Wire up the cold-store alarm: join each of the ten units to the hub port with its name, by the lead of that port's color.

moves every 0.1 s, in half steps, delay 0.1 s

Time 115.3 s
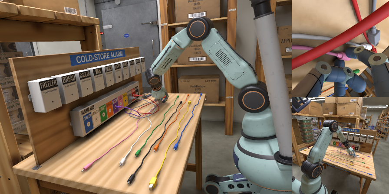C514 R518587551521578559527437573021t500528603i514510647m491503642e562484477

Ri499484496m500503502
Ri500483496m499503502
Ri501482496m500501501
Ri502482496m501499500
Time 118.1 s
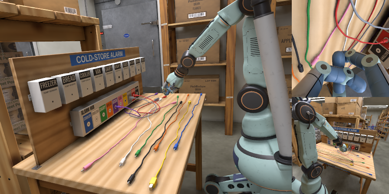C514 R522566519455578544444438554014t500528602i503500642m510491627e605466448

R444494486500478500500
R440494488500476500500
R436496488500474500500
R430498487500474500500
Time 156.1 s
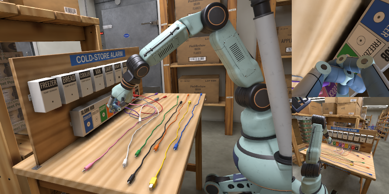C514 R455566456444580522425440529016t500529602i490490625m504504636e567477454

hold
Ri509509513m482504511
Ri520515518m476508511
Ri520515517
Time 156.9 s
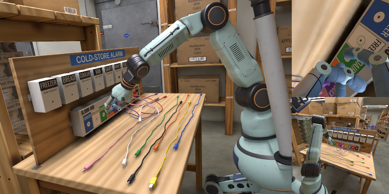C514 R455566456444580522426440529029t500529603i515508646m481511647e567477454

hold
hold
hold
hold
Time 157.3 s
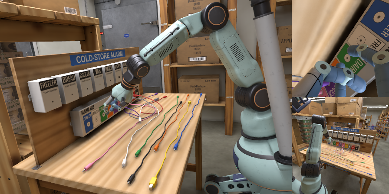C514 R455566456444580522426440529033t500529603i519511647m480511647e567477454

hold
hold
hold
hold
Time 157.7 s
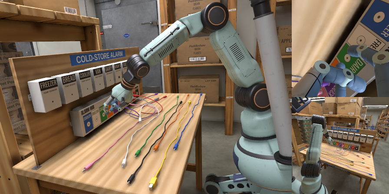C514 R455566456444580522426440529033t500529603i519511647m480511647e567477454

hold
R503490501499494498500
R507482500501486497500
R511478502502480496500
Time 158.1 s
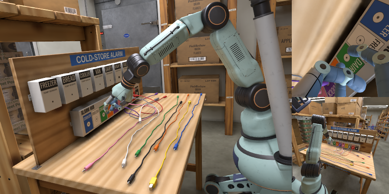C514 R455564456444580520424440527033t500528603i519511647m480511647e567477454

R511482502504474495500
R513482506504472495500
R517484508504472495500
R517484508504472495500
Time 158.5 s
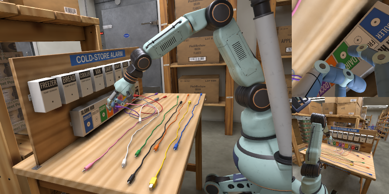C514 R458561457444582512419442510033t500529603i519511647m480511647e572474456

R518486510503470493500
R521488511505470492500
R522490512505470492500
R523490514503470493500
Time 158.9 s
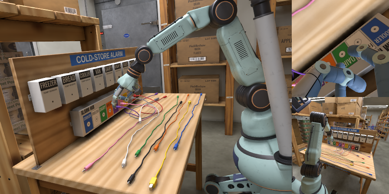C514 R463558458446584502416446490033t500529603i519511647m480511647e577473458

R524490516504470495500
R528494518506468494500
R529496520505466492500
R527496521505464492500
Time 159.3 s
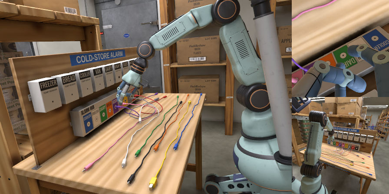C514 R468556462450586493419450469033t500528603i519511647m480511647e580471459

R528498522505464492500
R528500522505464492500
R528502522505464492500
R527504523505464492500
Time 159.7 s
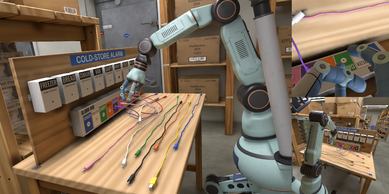C514 R475556466458589483428456447033t500529603i519511647m480511647e581471460

R524506523506466494500
R524508523506464494500
R523508521505464492500
R521510522505466492500
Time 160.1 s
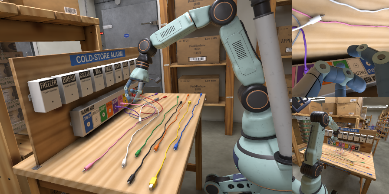C514 R481557471468592477443461428033t500528603i519511647m480511647e580472461

R517512520505466492500
R514512519505464492500
R512514519505466492500
R507516519506466494500
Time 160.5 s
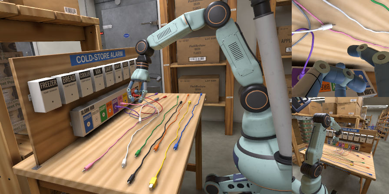C514 R485560475480594473462467414033t500529603i519511647m480511647e576474464

R506518517506466494500
R501518516505466492500
R496518512505466492500
R494518509506468494500
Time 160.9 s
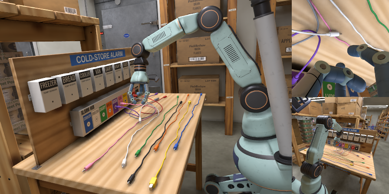C514 R486563479492596473484472405033t500528603i519511647m480511647e570477466

R493516507504474495500
R493514504502480496500
R495510503502486496500
R496504500
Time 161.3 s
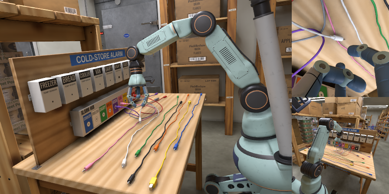C514 R485567480500597474501474403033t500529603i519511647m480511647e563481468

hold
hold
hold
R501518502
R501536502
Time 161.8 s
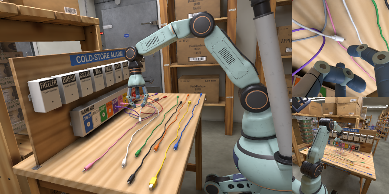C514 R484567480501597475502475403033t500529603i519511647m480511647e562482468

R500548500498498501500
R500552500
R501550502
R501544502
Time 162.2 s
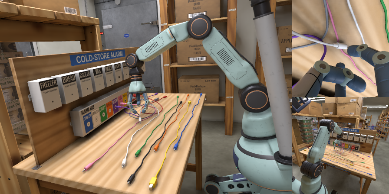C514 R484577480501597474503474403033t500528603i519511647m480511647e559484469

R500534500
R500522500
hold
R500502500
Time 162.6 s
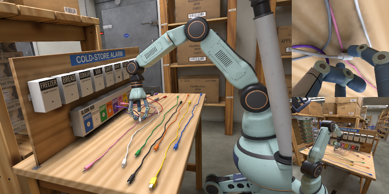C514 R484584481501597474503474404033t500529603i519511647m480511647e557486470

hold
hold
Ri491495500m509495500
Ri477487488m522487488
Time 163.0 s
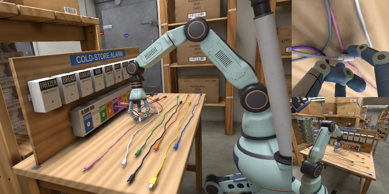C514 R484585480501597474503474403033t500528603i519511647m480511647e557486470

Ri477487487m523487487
Ri477487484m523487484
Ri476492483m524492483
Ri474496482m526496483
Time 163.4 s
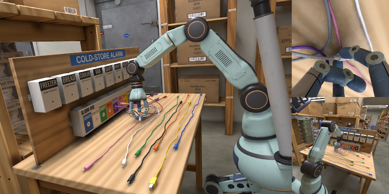C514 R484585480501597474503474403018t500529603i511500643m488501643e557486470

Ri474499483
hold
hold
R511496495498506501500m525498484
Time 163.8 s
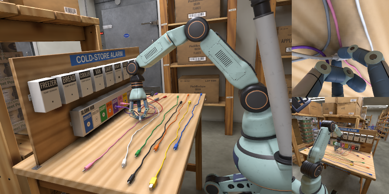C514 R484584481501597474503474403018t500529603i510498642m489499642e557486470

R522490491499514503500
R526484486498522504500
R525480484496528505500
R524480482494532506500
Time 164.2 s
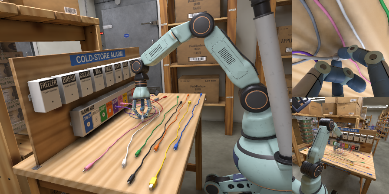C514 R488582478495596473492473404017t500528603i510498642m489499642e562482469

R522478479495534508500
R517476478495534508500
R513476475494534506500
R508478476494532506500
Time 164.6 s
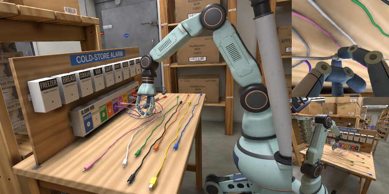C514 R492577474483595472470468410018t500529603i510498642m489499642e572475465

R505478473494534506500
R502478473494534506500
R497478473495532508500
R493478474495534508500
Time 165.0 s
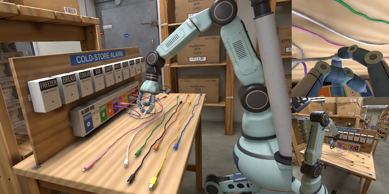C514 R493572468472592474450463422018t500529603i510498642m489499642e581471461

R491478475494534506500
R487480475494534506500
R484482475495534508500
R480482475495534508500
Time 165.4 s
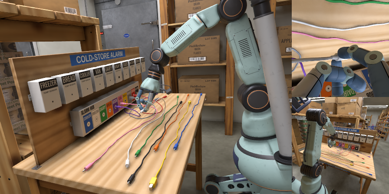C514 R490568463461590480434457439017t500528603i510498642m489499642e588469459

R478482476495534508500
R476486477495534508500
R473488479495532508500
R472490482496530505500
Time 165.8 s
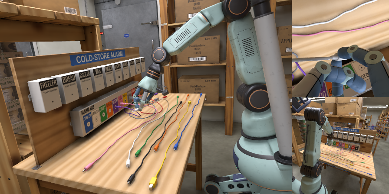C514 R485564458452587488423451459018t500529603i510498642m489499642e591468458

R473492484496528505500
R473492487495528508500
R472494489497526507500
R473496491496524505500
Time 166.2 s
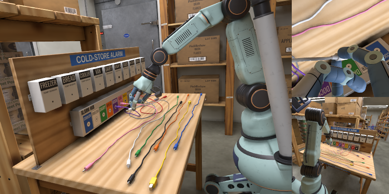C514 R479562455446584496418447477017t500528603i510498642m489499642e589468458

R471498492496524505500
R470500493496526505500
R468500494496526505500
R465502496495526508500
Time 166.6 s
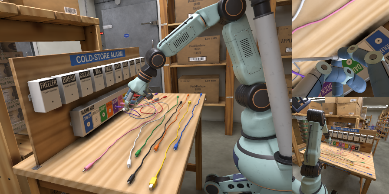C514 R472562453444582504417444494018t500529603i510498642m489499642e585470457

R464504499495528508500
R461506501495530508500
R455510504495532508500
R455512507496530505500
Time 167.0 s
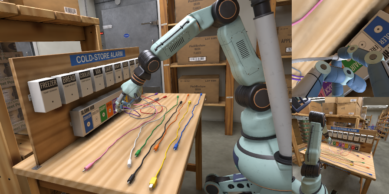C514 R464563454441580514421440513018t500529603i510498642m489499642e578472456

R460512508496528505500
R469510508498520504500
R480508506498514504500
R489504505
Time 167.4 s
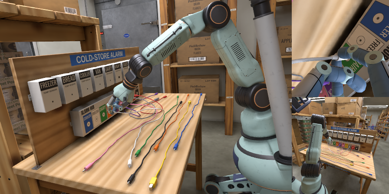C514 R456565455442579522427438528017t500528603i510498642m489499642e569476454

hold
hold
hold
R491508494
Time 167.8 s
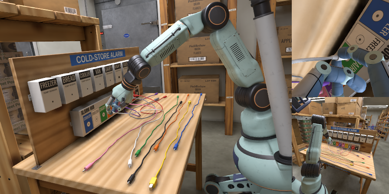C514 R455566456442578523428438530018t500529603i510498642m489499642e567477454

R481516488
R473522484501498502500
R472524482
R473518487
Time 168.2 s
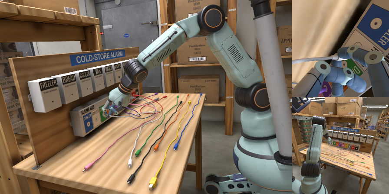C514 R450569453442578523428437529017t500528603i510498642m489499642e563479453

R475512494500498500500
R481506500
R488502503
R488500503
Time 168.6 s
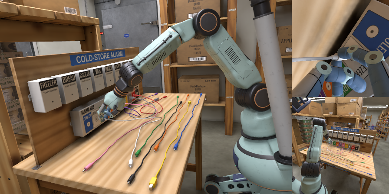C514 R446572452441578523427437528018t500529603i510498642m489499642e558482452

R489500505
R489500505
R490498504
hold
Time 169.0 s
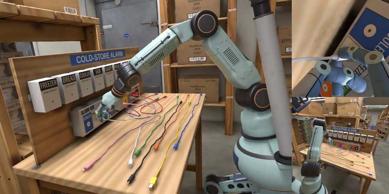C514 R443572453441578523427437528018t500529603i510498642m489499642e556483452

hold
hold
hold
hold
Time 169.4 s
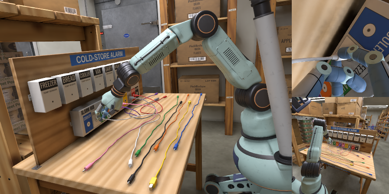C514 R443572453441578523427437528018t500528603i510498642m488498642e556484452

R494500502
R489500505
R487500506
R485500507
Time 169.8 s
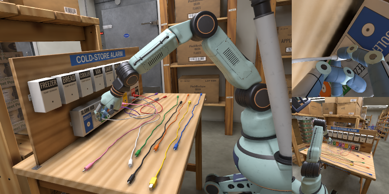C514 R442571454441578523427437528018t500529603i510497641m488497641e556484452

R489502505
R494502502
R502502499
R508502497
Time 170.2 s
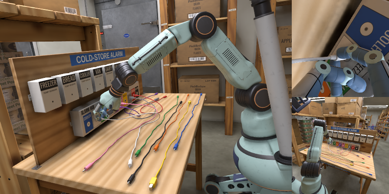C514 R441571454441578523427437528018t500528603i510496641m488496641e555485452

hold
hold
hold
Ri510507499m491506498
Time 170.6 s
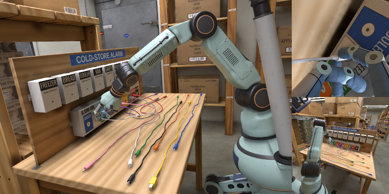C514 R442572454441578523428437528018t500529603i510498642m488499642e555484452

Ri511507498m489507498
Ri512506498m488506498
Ri515509501m486508500
Ri506506505m496506505
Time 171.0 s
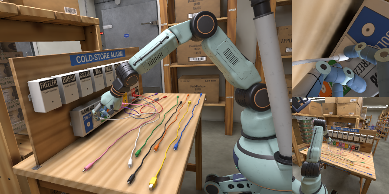C514 R442572454441578523428437528031t500529603i520505639m479504639e556484452

Ri500505506m502505506
Ri495502505m506502505
Rm505501503
Ri497500501
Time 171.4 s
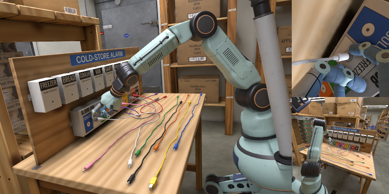C514 R442572454441578523428437528036t500529603i522511646m478511645e556484452

hold
hold
R517502494498498494500
R533504489495496489500t500500499
R525502491
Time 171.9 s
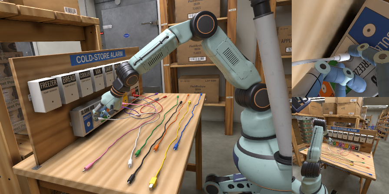C514 R443572453443579522426439528034t500528603i520511646m480511646e556484452

hold
hold
hold
Rt500500501i497499501m503499501
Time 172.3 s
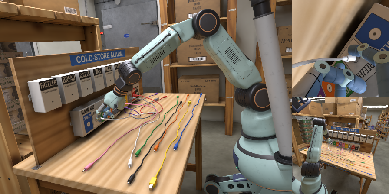C514 R447572452445581520424441528034t500529602i520511646m480511646e558482452

Ri494497498m506497498
Rt500500499
Rt500500499i494497498m506497498
Ri494497497m506497497
